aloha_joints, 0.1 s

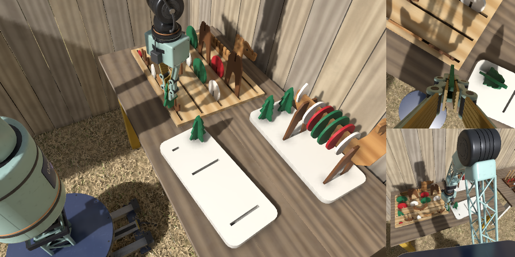R joints -1 30 127 3 23 -25, 622 16 180, 0 2 -100, 38 -92 -2, 7. Torso joints 128. Base. Camera 336 -698 875, 31 57 -76, 89 -46 1
[-0.015, 0.529, 2.212, 0.060, 0.398, -0.431, 0.04, 0.128, 0.000, 0.000, 0.000]

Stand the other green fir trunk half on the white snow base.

[0.066, 0.543, 2.251, 0.024, 0.353, -0.341, 0.00, 0.128, 0.000, 0.000, 0.000]
